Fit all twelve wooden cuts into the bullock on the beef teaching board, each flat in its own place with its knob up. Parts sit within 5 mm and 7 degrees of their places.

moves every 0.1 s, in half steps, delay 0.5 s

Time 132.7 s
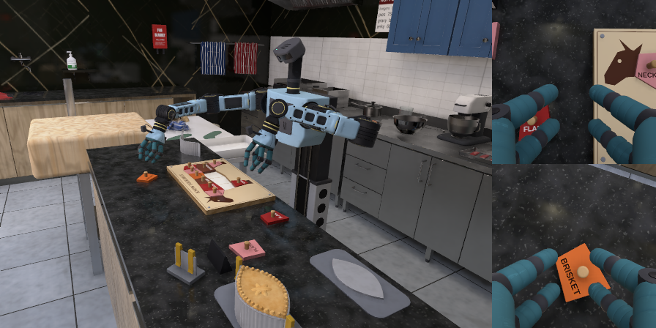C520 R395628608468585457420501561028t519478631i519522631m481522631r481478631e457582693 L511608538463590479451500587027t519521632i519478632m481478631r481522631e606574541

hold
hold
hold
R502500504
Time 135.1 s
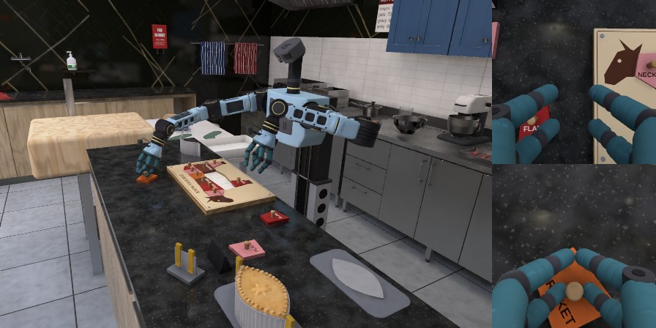C520 R390643606461583461429500571000t519494631i519508631m481515631r481486632e460588687 L511608538463590479451500587027t519521632i519478632m481478631r481522631e606574541

R502486504
R502460504
R513428501498494499500
R534402495498484499500
R563398489498476499500
R595414483500470500500t500503498
R620440478500468500500
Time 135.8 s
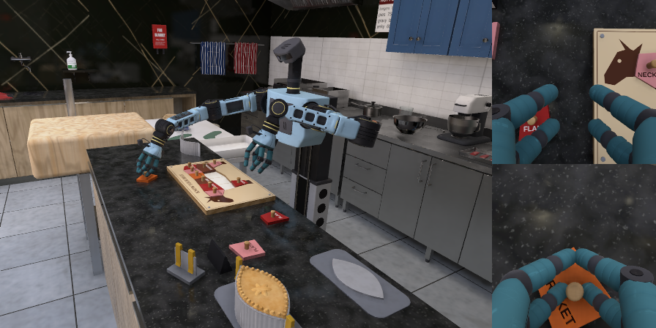C520 R390643606461583461429500571000t519495631i519508631m481514631r481487632e460588687 L511608538463590479451500587027t519521632i519478632m481478631r481522631e606574541

R634464474501468498500t500502499i500496498
R640482474500470497500
R643492471500470497500
R641498473500468497500
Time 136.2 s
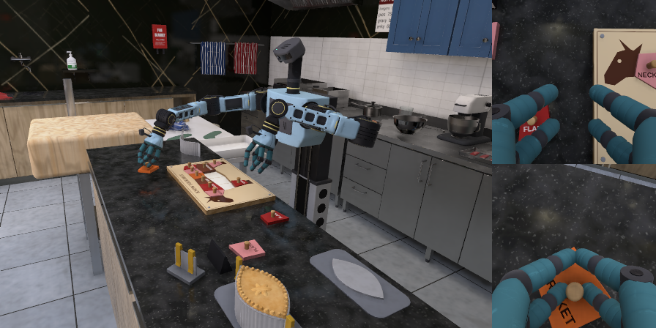C520 R394630605463583458425500566000t519495631i519508631m481514631r481488632e458582692 L511608538463590479451500587027t519521632i519478632m481478631r481522631e606574541

R643498471501468498500
R644500472501468498500
R644498472501468498500
R644500472500468497500
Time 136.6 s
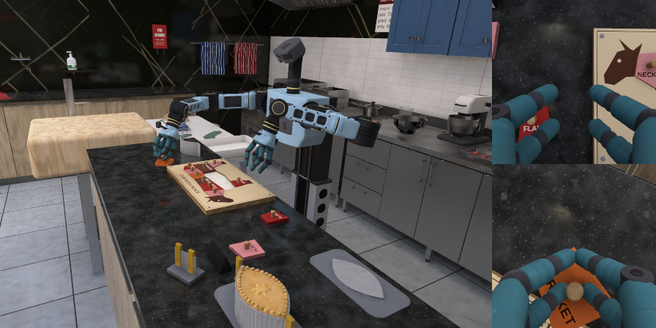C520 R415622600471583452414500552000t519495631i519507631m481514631r481488632e456580699 L511608538463590479451500587027t519521632i519478632m481478631r481522631e606574541

R643502474500470497500
R641510473500470497500
R640518474501470498500
R625532476501470498500
